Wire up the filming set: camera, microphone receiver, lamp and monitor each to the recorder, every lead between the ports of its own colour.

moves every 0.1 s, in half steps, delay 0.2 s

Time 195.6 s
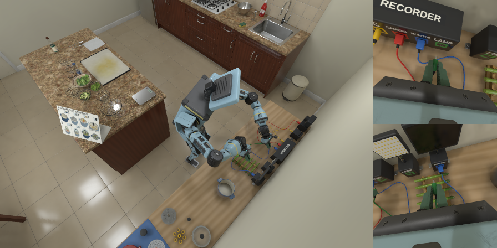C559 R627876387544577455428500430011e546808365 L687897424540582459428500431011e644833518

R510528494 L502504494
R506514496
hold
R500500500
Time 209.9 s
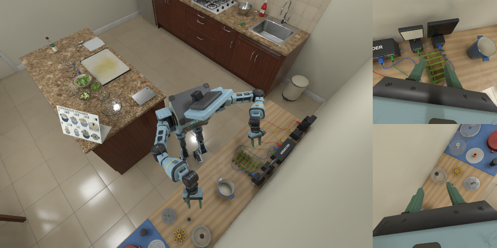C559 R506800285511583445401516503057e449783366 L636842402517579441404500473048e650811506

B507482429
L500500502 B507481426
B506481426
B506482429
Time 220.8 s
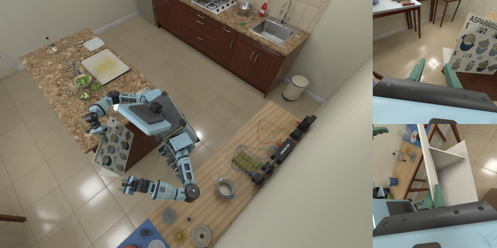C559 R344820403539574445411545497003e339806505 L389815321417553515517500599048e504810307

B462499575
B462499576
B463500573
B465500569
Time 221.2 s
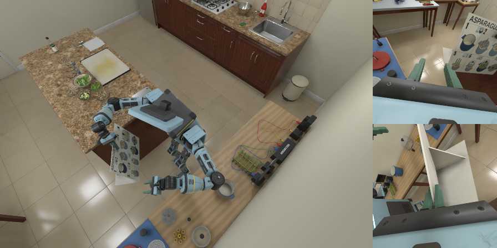C559 R370820387550574455414545478003e343806487 L431815316415553496496500600048e545810327

B469500561
B474499552
B480500540
R496500498500500498500 B486500527
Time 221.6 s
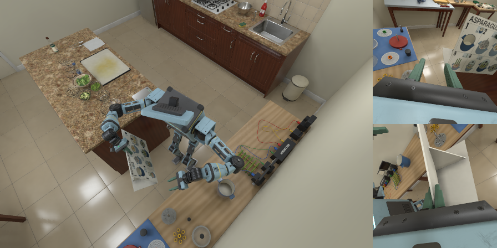C559 R397820378558574466420545461003e350806469 L470815321418553480476500597048e581810354

B493500513
B497501508
B495505514
B489509528
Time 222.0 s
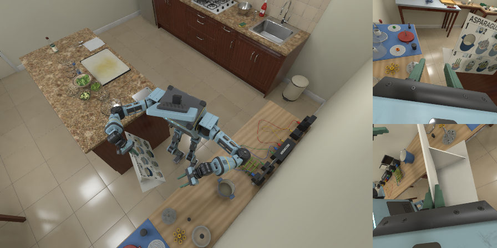C559 R406820376560574470423545456003e354806463 L483815324419553474469500595048e594810369

B482513542
B476516555
B472518563
B470520570
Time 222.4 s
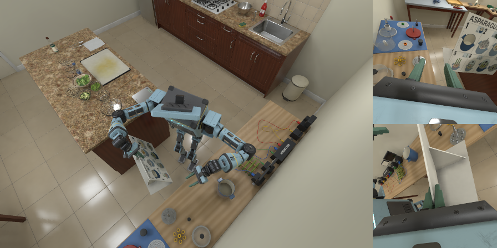C559 R421820371563574476427546449003e360806454 L503815326422553467460500592048e606810379

B468521574
R500498502 B468521576
B468520575
B470519570
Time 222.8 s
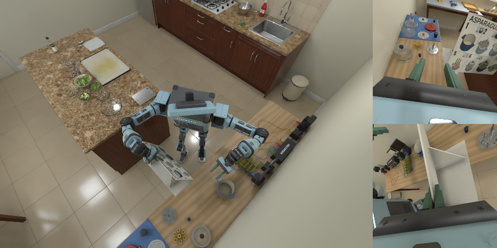C559 R463820366567574492442545433003e386806431 L553815342432553449440500580048e643810421

B473518564
B477516554
B482513544
B487509531
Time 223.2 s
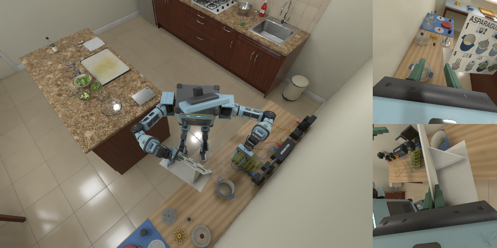C559 R493820369567574503454545424003e403806420 L586815361442553438427500568048e659810450

B493505518
B497503508
B498505511
B496511523
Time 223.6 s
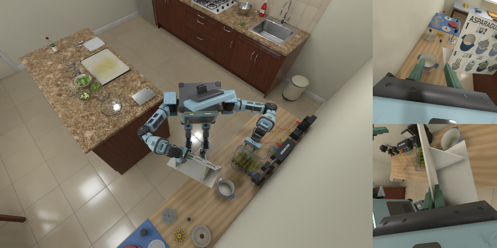C559 R507820372567574509461545420003e416806415 L601815372447553433421500562048e667810471

B493517539
B490523552
B488528561
B486531568
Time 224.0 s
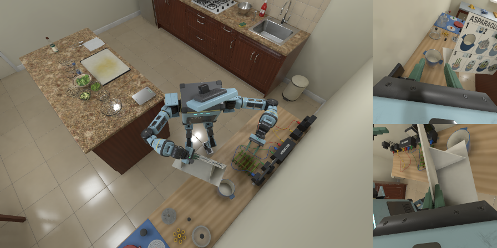C559 R522820373566574515467546417003e425806410 L615815380453553429417500555048e673810481

B485533574
B484534576
B485534575
B486532572
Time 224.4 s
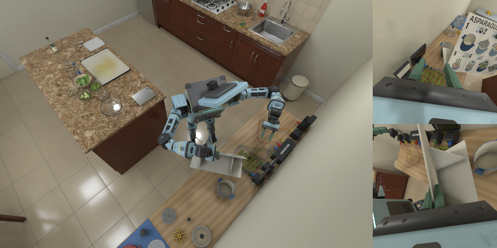C559 R561820382562574528485546412003e457806399 L650815409469553421407500537048e685810518

B487529566
B488525557
B491520546
B494515534
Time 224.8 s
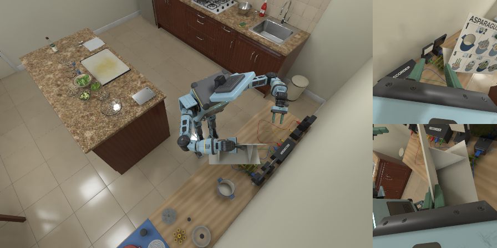C559 R597820400554574540504545411003e493806394 L679815445486553416401500517048e691810560

B497509520
B499504509
B501504509
B502510520
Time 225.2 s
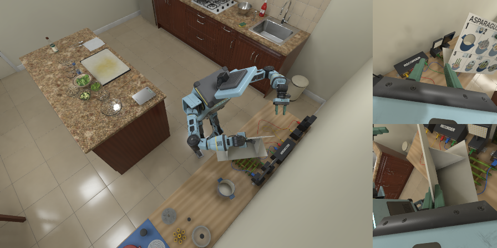C559 R611820410551574544511545412003e511806395 L689815462493553415400500508048e690810581

B504517534
B505523547
B506528557
B506532564
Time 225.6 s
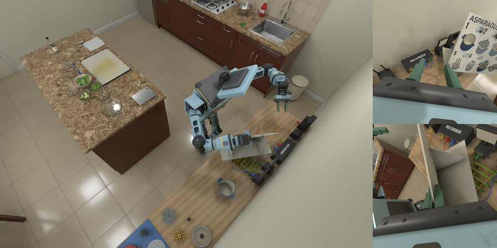C559 R623820415548574548518545413003e522806394 L697815473500553415400500501048e690810590

B507535570
B507536573
B507536574
B506535571
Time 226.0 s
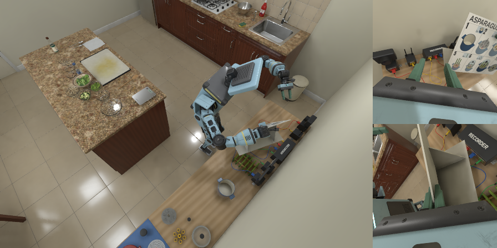C559 R656820437537574556535545418003e558806396 L717815508516553417402500481048e687810619

B506533567
B506529560
B505524550
B504519539
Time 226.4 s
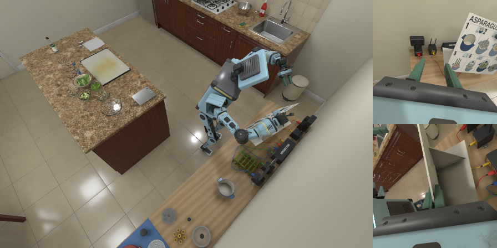C559 R687820471523574563552545428003e607806410 L731815553534553422409500459048e674810659

B503513527
B502507515
hold
hold
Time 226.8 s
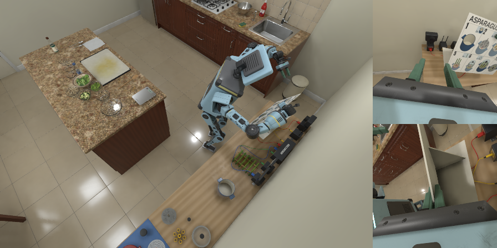C559 R697820485518574565559545433003e622806418 L733815572541553426413500451048e668810671

hold
hold
hold
R516512498500500502500
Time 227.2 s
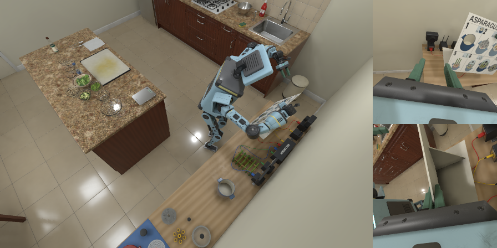C559 R697820484518574565558545433003e622806418 L733815571541553426413500452048e668810671

R530528492500498506500
R546544490500498508500
R554552491500498508500
R554556491498498508500
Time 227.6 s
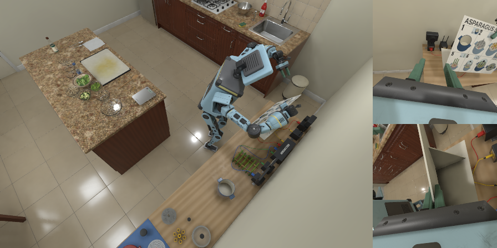C559 R701824484515574565558547433003e624807419 L733815571541553426413500451048e668810671

R546556490498498508500
R538556492500498506500
R528558492500498504500
R520546494
